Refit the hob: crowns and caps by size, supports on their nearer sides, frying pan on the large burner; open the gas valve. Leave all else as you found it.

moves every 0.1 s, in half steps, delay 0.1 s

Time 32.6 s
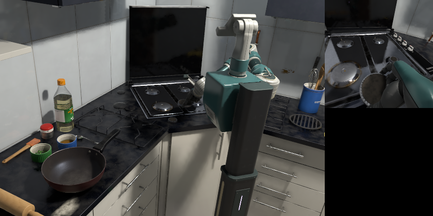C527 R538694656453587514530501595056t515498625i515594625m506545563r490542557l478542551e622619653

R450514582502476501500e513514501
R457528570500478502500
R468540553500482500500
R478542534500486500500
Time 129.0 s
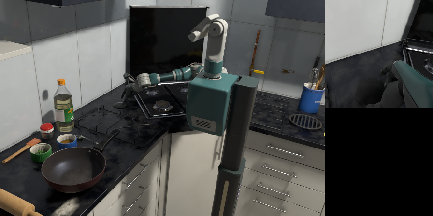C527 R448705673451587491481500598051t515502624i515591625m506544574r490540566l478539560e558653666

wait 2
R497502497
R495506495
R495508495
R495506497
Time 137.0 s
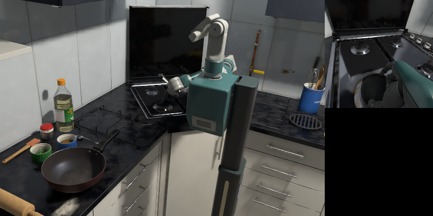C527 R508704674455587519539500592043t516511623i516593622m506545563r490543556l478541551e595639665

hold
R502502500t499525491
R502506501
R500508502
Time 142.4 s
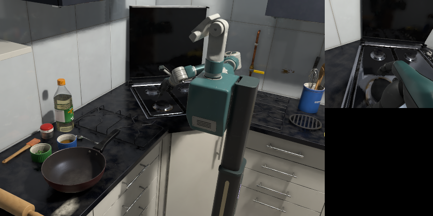C527 R501687663453588503500497600083t515499624i523597626m506596625r490540566l479539559e600633664

R448498441503462497500t500499500i500498500m500499500r500500499l500500501
R448498441503462497500t500502500i500499500m500498500l501500500
R448498441503460497500t500494499i500500499m500501500r500500501l500500501
R446498441503460497500
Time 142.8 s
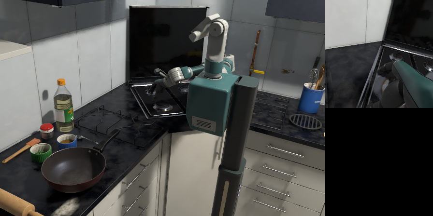C527 R489687651457590492471495596078t515502625i523596626m506594625r490540566l479539559e592639666

R446498441503462497500
R448498441501462498500
R448500441501462498500e454512505
R448500441503462497500e450514504
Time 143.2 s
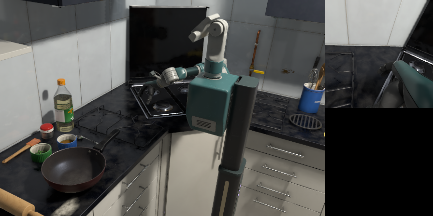C527 R478687639463591482445494584081t515499624i523595625m506595625r490540566l478539560e582644668

R446498441503462497500
R449504442503462497500
R452512448503462497500
R459524452503464497500
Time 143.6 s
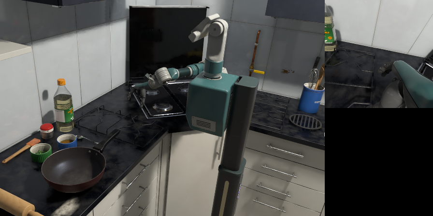C527 R465689626473593474422494562081t515499624i523595625m506595625r490540566l478539560e570648668

R465532459501466498500
R473536467502470500500
R482530478502478500500
R493520487502488500500
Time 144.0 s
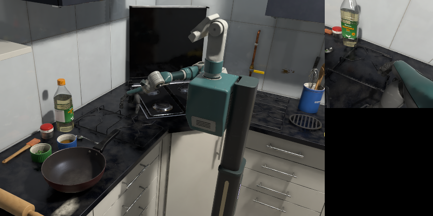C527 R461695620479593471412495547081t515499624i523595625m506595625r490540566l478539560e564652667

hold
hold
R501498498500500500500
hold
hold
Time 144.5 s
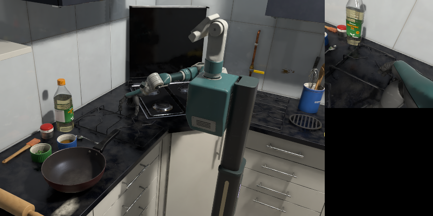C527 R460696620480593471411495545081t515499624i523595625m506595625r490540566l478539560e564652667

R499512496500502500500
R497524495
R499532494500502500500
R499534496500502500500
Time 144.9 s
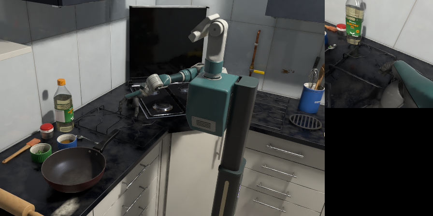C527 R460700619479593471411495546081t515499624i523595625m506595625r490540566l478539560e563654666

R501532496
R501524496
R501514496
hold
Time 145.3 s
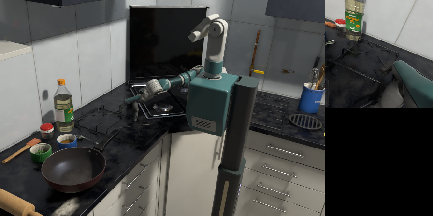C527 R460706619480593471411495546081t515499624i523595625m506595625r490540566l478539560e563657666

hold
hold
R501500498
R500504498
R500506498
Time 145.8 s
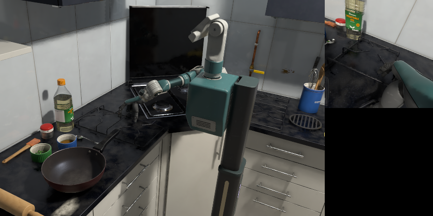C527 R460707619479593471412495546081t515499624i523595625m506595625r490540566l478539560e563657666

R501506498
R501508498
R501508498
R501508498
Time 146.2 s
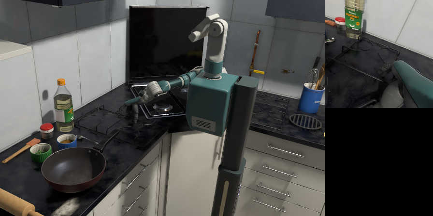C527 R459708619479593471412495546081t515499624i523595625m506595625r490540566l478539560e563658665

R501508498
R501498498
hold
hold
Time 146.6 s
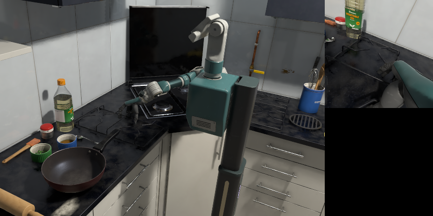C527 R459708619479594471412495546081t515499624i523595625m506595625r490540566l478539560e563658665

hold
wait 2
R501500496t500505500i500496500m500496500
Rt500506500i500495500m500495500
Rt500506500i500495500
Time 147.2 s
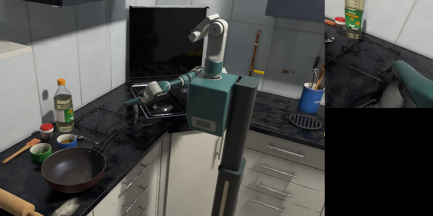C527 R460708619479593471412495546075t515502624i523592625m506592625r490540566l478539560e563658665

Rt500506500i500495500m500495500
Rt500506500i500495500m500495500
Rt500505500i500495500m500495500
Rt500505500i500495500m500495500
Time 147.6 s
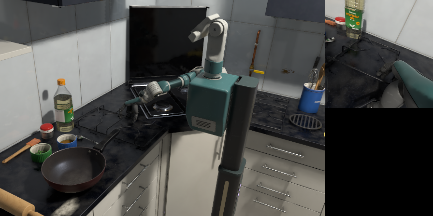C527 R460708619479593471412495546062t515509624i523586625m506586625r490540566l478539560e563658665

Rt500505500i500495500m500495500
Rt500499500i500495500m500495500
Rt500499500i500495500m500495500
Ri500495500m500495500
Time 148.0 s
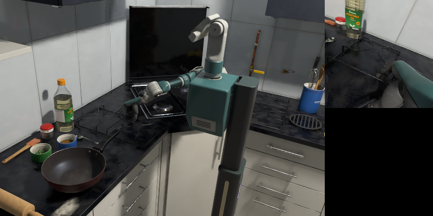C527 R460708619479593471411495546056t515509624i523580625m506580626r490540566l478539560e563658665

Ri500495500m500495500
Ri500495500m500495500
Ri500495500m500495500
Ri500495500m500495500
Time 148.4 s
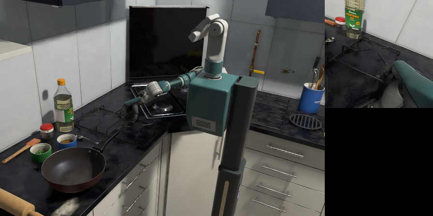C527 R460708619479593471412495546049t515509624i523573625m506573626r490540566l478539560e563658665

Ri500495500m500495500
Ri500495500m500495500
Ri500495500m500494500
Ri500495500m500494500
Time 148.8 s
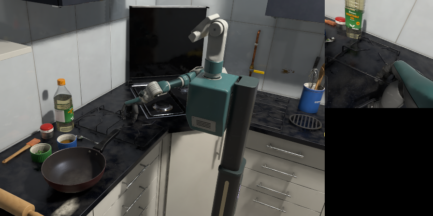C527 R460708619479593471412495546043t515509624i523566625m506566626r490540566l478539560e563658665

Ri500495500m500494500
Ri500495500m500494500
Ri501500500m500494500
Rm500494499
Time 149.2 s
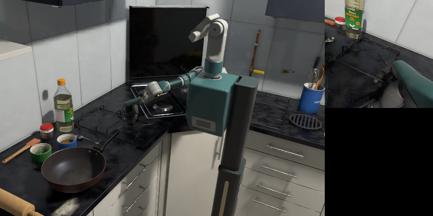C527 R459708619479593471412495546039t515508624i524564626m506560626r490540566l478539560e563658665

Ri500501499m500494499
Rm500495500
Rm500496500
Rt500506500i500499500m500499500
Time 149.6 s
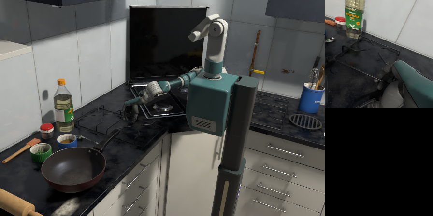C527 R460708619479593471412495546036t515509624i524566625m506554626r490540566l478539560e563658665

Rt501516499i499495499m500496497r500500498l501500498
Rt501525497i499490497m499492495r500500497
Rt502528495i498488496m499490494l501500497
Rt502526496r500500497
Rl501500497
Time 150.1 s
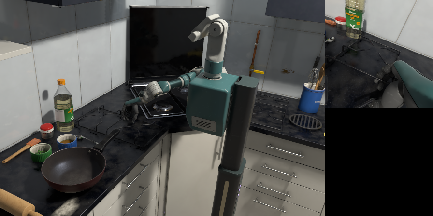C527 R460708619479594472411494546029t515514624i523563624m506552623r490541564l479539557e563658665

Rr500500497
Rl501500498
Rr500500497l500500498
R502494500
R505482503t501524496m500492497r500500497l500500498
R506466509
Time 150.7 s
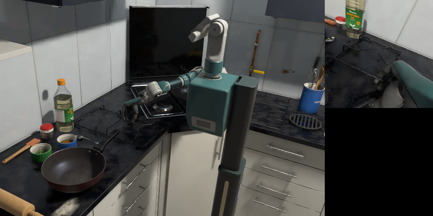C527 R460708619480594472411495546029t515514624i523563624m506552623r490541561l479539554e563657666

R509448512
R510436516m498491495r500501497l500501499
R513432519
R517440527499502502500
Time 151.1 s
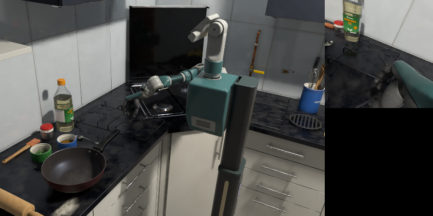C527 R462696624480594471411495546029t516515624i523565625m505553624r490542559l479540552e567651667

R525454535499508502500r500501497l500501499
R536468545498514500500
R547482557498518500500
R553492565500520502500t499522496i500487496l500501499
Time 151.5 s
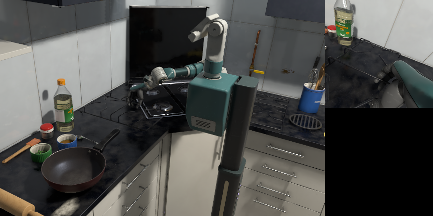C527 R468689632478594473415496552029t516515624i522565625m505553624r490543557l478541551e577645668

R555496567500522502500
R555496565499522502500
R553496565499522502500
R555496565499522502500
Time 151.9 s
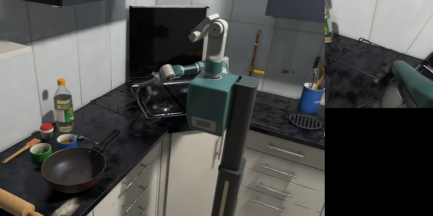C527 R479689647474594477424495565028t515515623i524565625m505553624r490543556l478542550e592638666

R555496565499522502500
R555496565499522502500
R553496567500522502500
R553496567500522502500
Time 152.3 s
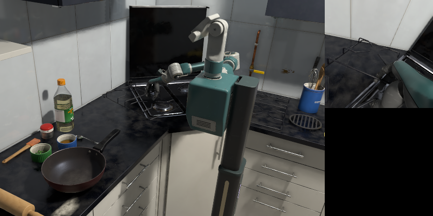C527 R492689663469593482438495578028t514516623i524565625m505553624r490543556l478542550e604630662

R555496565500522502500
R555496565500522502500
R553496567500522502500e534478477
R553496567499522502500e530484478
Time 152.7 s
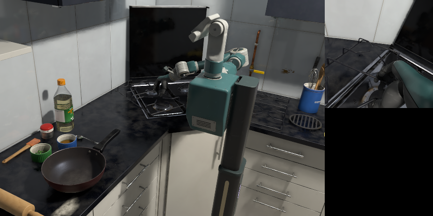C527 R502689676467594487449495586028t514516623i524565625m505553624r490543556l478542550e613624658

R553494567499522502500
R552496561500522502500
R545504549500520502500i498487496m501492497
R532512538500514502500
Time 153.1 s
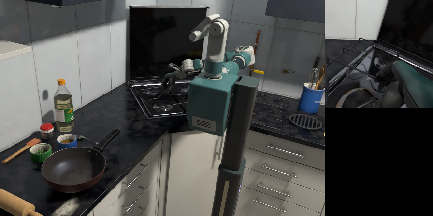C527 R514690690465593491464495593028t514516623i524565625m505553624r490543556l478542550e618621654

R520522524500508502500
R514528513
R507526502
R504518499t500521497m499490495
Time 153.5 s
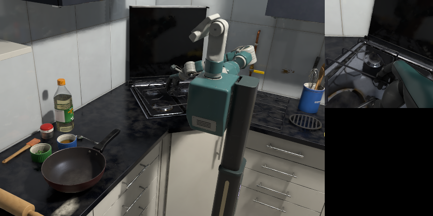C527 R518696696465593493469495595029t514516623i523565625m507554625r490543556l478542550e617621655

R501508496
hold
hold
hold
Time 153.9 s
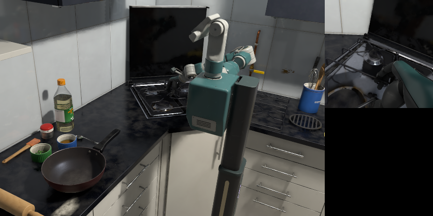C527 R518698696465594493469495595029t514515623i523564625m507554625r490543556l478542550e617622655

R496498509503502505500
R491506523509504510500
R490514525509504510500
R493520520506504509500
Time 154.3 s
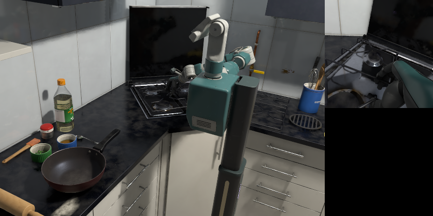C527 R516700700462592498471490595029t513515623i523564625m507554625r490543556l478542550e615624656

R496522509t502522497
R499520502
R501510498
R501500498
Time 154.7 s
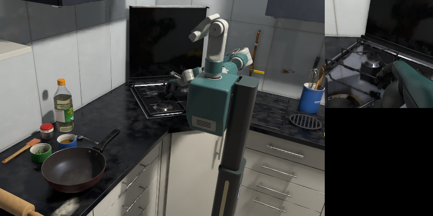C527 R515705702460592499472489595029t514515623i523564625m507554625r490543556l478542550e613626658

hold
hold
R501496498
R501500498
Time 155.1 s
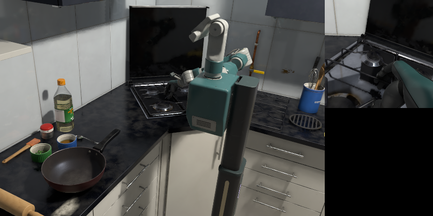C527 R515705702460592499472489595029t514515623i523564625m507554625r490543556l478542550e613626658

R501502498
R501504498
R501504498t503522497m499489494
R501504498
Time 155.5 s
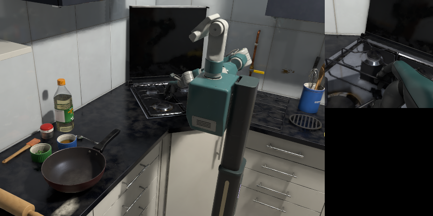C527 R515707702460592499472489595029t514515623i523564625m507553624r490543556l478542550e612626658

R500504498
R501496498
hold
hold
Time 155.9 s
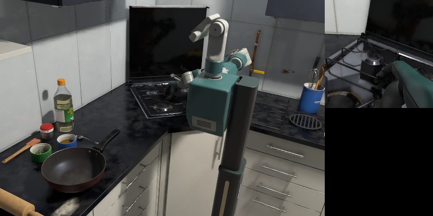C527 R515707702460592499472489595029t515515623i523564625m507553624r490543556l478542550e612626658

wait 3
Rt502521497i499489496m498490495
R499498496500500500500t501510499i500495498m499495498
Rt500499500i500500501m501500500
Ri500501500m501501500
Rt500499500i500501500m500501500
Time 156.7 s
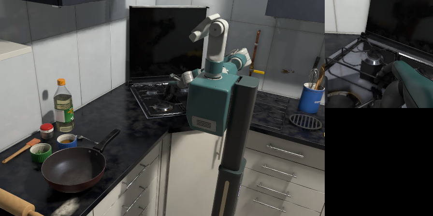C527 R515707702461592499472489595032t515513623i524566626m507555625r490543556l478542550e612627658

R501498498t500499500i500501499m500501499
R501498498500500502500t500498500i500503500m500502499
Rt500492500i500513500m500514499r500500503l500500503
Rt501486501i500520500m499528500r500498506l500499503
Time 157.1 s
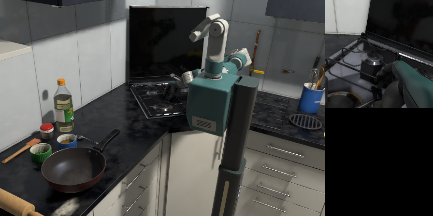C527 R515707702460592499472489595041t515509623i524571625m507559624r490543556l478541551e612626658

Rt501484501i500520500m499530501l501498506
Rt500490501i500513500m499522501r500498508l501499503
Rt500498500r500499508l501498503
Rt500503500r500499508l501499503
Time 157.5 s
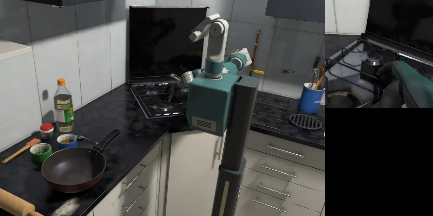C527 R515707702460592499472488595081t515494625i524590625m506589625r490541564l478540556e612626658

Rt500505500r500500505l500499504
Rt500505500r500500503l500500502
Rt500504500r500500502
Rt500503500
hold
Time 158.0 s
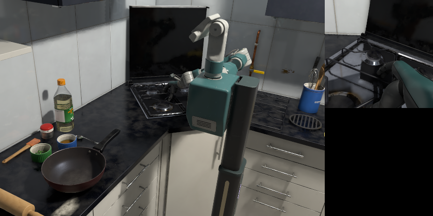C527 R515707702460592499472488595074t515502625i524591625m506591625r490540571l479539559e612626658

hold
R500494498r500500499
R500486498
R500472498r500500498
R501462496r500500498
R502458493r500500498
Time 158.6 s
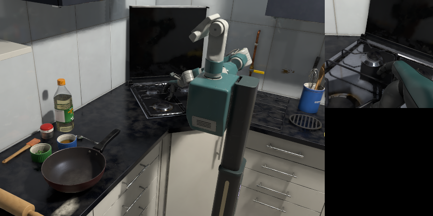C527 R515704702460592499472489595075t515502625i524591625m506591625r490540570l479539559e614625657

R502460491r500500498l500500501
R505468486r500500498
R505476478
R508484473
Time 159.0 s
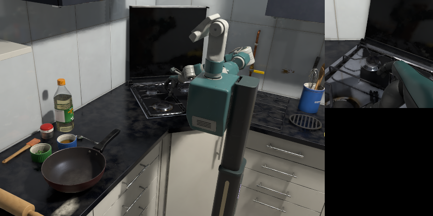C527 R516696700460592499472489595074t515502625i524591625m506591625r490540567l478539560e617622655

R508492473
R505498480
hold
hold
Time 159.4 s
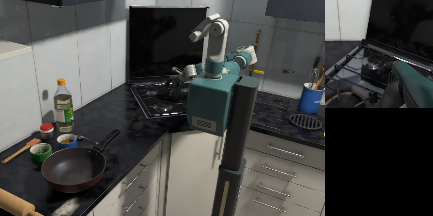C527 R517695696460592499472489595074t515502625i524591625m506591625r490540567l478539560e618621654

hold
hold
R504482499500500498500t500496500i500504500m500504500
R507466504497500497500
R516452515495500495500
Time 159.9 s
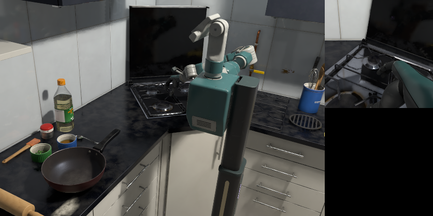C527 R517693696461592499472489595078t515500625i524593625m506593625r490540567l478539560e619620653

R524450523492500494500
R527462524493500496500e513484486
R524482521495500497500
R514494513
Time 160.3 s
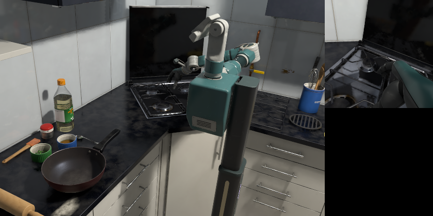C527 R523684701464593493471496596082t515498625i524595625m506595625r490540567l478539560e622616650

R505498503
hold
hold
hold
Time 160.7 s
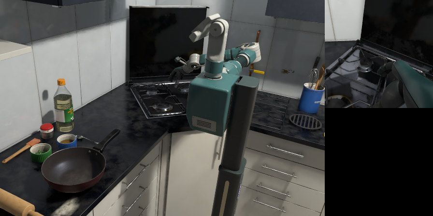C527 R524684702464593493471496596082t515498625i524595625m506595625r490540567l478539560e622616650

hold
R499500496
R499502496
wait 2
R501498498
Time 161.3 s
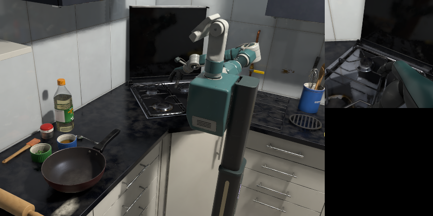C527 R523684702464593493471496596082t515498625i524595625m506595625r490540567l478539560e622616650

hold
B498499494
B495496483
B492493470
B488491459
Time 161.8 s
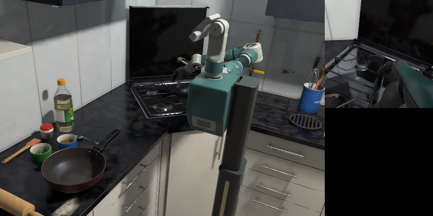C527 R532684704464593495475496597082t515498625i524595625m506595625r490540567l478539560e629616648

B485489448
B482487439
B480485432
B479484427
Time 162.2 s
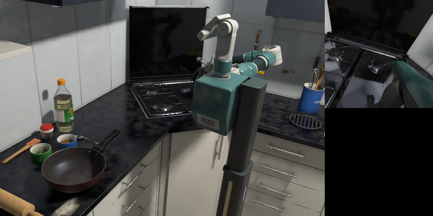C527 R570684709464593501493496600082t515498625i524595625m506595625r490540567l478539560e655616637

B478484423
B477484421
B476483421
B477483423
